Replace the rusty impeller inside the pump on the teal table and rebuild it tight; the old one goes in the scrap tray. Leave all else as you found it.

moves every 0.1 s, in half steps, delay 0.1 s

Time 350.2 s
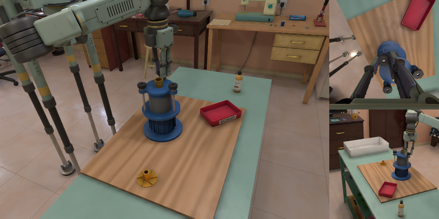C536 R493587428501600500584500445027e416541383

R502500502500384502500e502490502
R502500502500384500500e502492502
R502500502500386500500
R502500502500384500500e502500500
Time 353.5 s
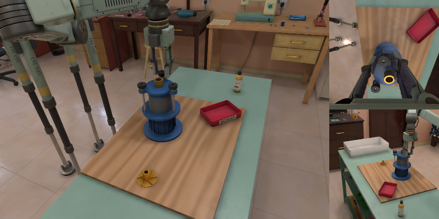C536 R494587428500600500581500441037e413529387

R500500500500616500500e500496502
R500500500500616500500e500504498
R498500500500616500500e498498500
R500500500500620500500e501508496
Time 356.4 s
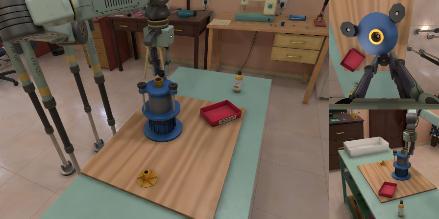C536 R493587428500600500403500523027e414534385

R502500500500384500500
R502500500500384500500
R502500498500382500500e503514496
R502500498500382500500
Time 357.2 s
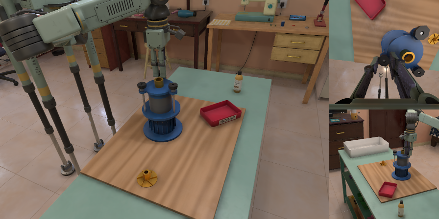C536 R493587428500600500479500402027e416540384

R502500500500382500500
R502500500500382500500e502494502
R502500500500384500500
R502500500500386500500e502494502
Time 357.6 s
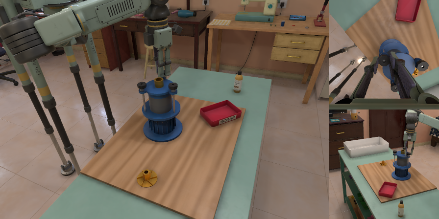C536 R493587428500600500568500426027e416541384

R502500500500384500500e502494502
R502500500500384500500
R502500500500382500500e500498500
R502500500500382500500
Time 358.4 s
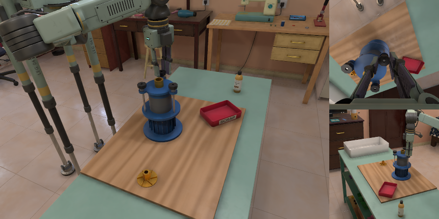C536 R493587428500600500573500569027e416540384

R500500500500384500500
R500500500500390500500
R500500500500430500500
R500500500500472500500
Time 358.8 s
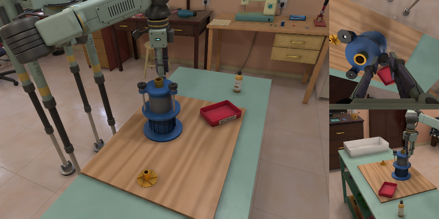C536 R493587428500600500492500600027e417544383

hold
hold
R500500500500500500510
hold
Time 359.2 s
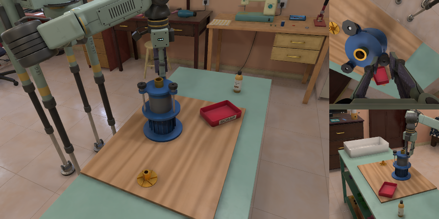C536 R493587428500600500487500599027e417544383

hold
hold
R500500500500508500500
R500500500500548500500
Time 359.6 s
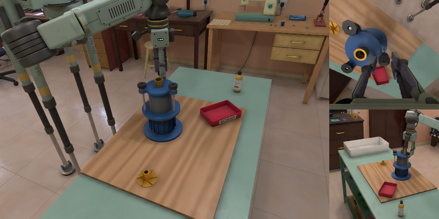C536 R493587428500600500488500599037e417544383

R500500500500590500500
R500498500500612500500
R500498500500616500500e488454510
R500500500500618500500
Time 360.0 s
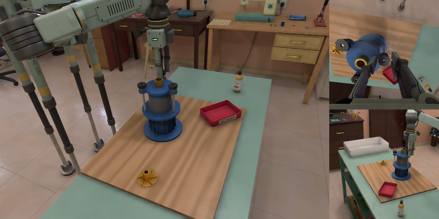C536 R493587428500600500549500587037e415536385

R500500500500616500500
R500500500500616500500
R500500500500618498500e495486505
R500500500500618498500e496496501
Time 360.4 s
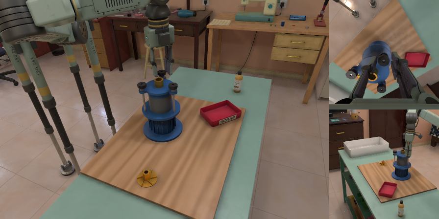C536 R494587428500600500598500521037e413529387

R500500500500616500500e500506498
R500500500500618500500e500496502
R500500500500616500500e500506498
R500500498500616500500e498498500
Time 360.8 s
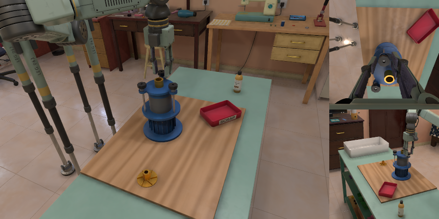C536 R494587428500600500586500449037e413529387

R500500500500616500500e500504498
R500500500500616500500e500496502
R500500500500616500500e500506498
R500500500500616500500e500498500
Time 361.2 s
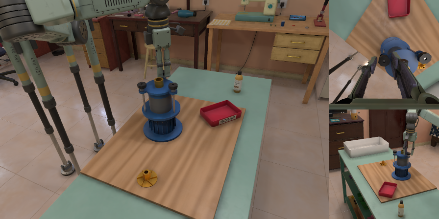C536 R493587428500600500509500400037e413529387

R500500500500616500500e500504498
R500500500500616500500e500496502
R502500500500616500500e500506498
R500500500500616500500e500498500
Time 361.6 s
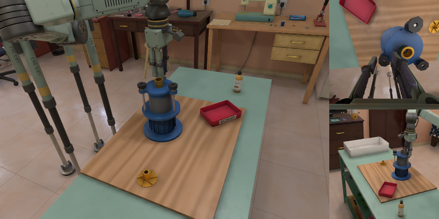C536 R494587428500600500432500427037e413529387

R500500500500618500500e500506498
R500500500498618500500e497490504
R500500500500616500500e500500500
R500500500500620500500e498492502
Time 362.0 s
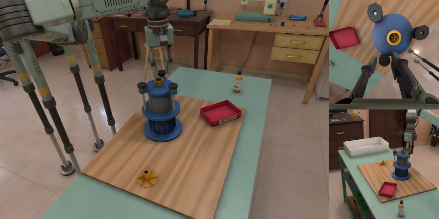C536 R494587428500600500400500491037e413529387

R500500500500610500463
R500500500500570500500
R500498500500528500500
hold
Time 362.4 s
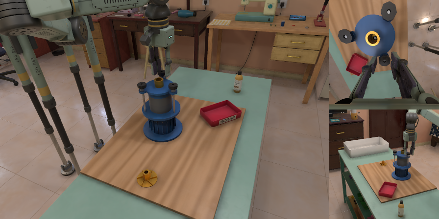C536 R494587428500600500420500560033e412525388

hold
hold
hold
hold
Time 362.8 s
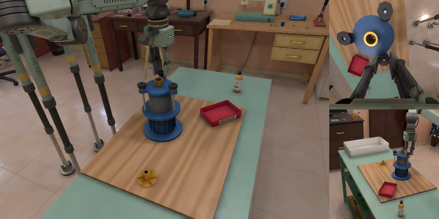C536 R493587428500600500421500562027e412525388

hold
hold
R500500498500452500500
R500500498500404500500e509542485
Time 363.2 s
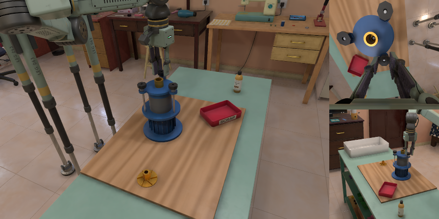C536 R493587428500600500419500559027e412526388

R500500498500384500500
R500500498500382500500
R500500498500380500500
R500500498500382500500e514548488
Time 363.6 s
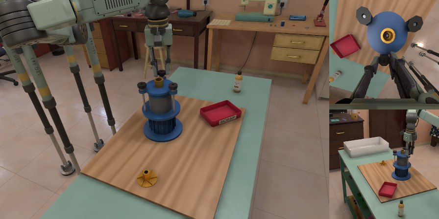C536 R493586428500600500402500482027e415536385

R500500498500382500500e509530493
R500500498500378500500e502508498
R502500498500382500500
R502500498500384500500e498496500
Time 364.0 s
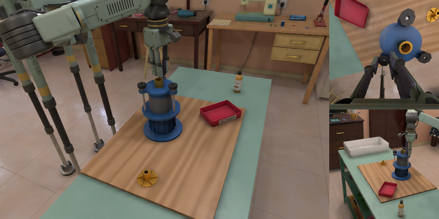C536 R493586428500600500440500420027e415539384

R502500498500380500500
R502500498500382500500e500500500
R502500498500382500500e500500500
R502500498500382500500e500500500
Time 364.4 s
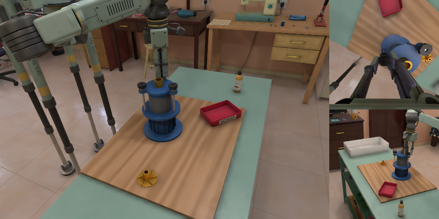C536 R493586428500600500530500405027e416540384

R502500498500382500500e500494502
R502500498500380500500
R502500498500380500500e500494502
R502500498500384500500
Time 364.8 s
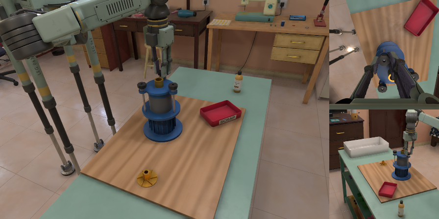C536 R493586428500600500592500460027e416540384

R502500498500384500500e502498500
R502500498500380500500e500498500
R502498500500384500500e502500500
R502498500500382500500e502494502
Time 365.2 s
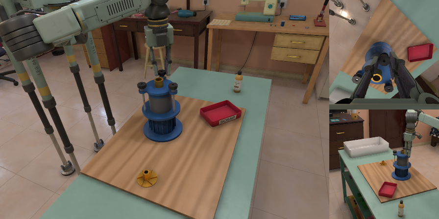C536 R493586428500600500591500543027e416540384

R502496500500384500500e502498500
R502494500500382500500e500490502
R502494500500384500500e504494503
R502492500500390500500
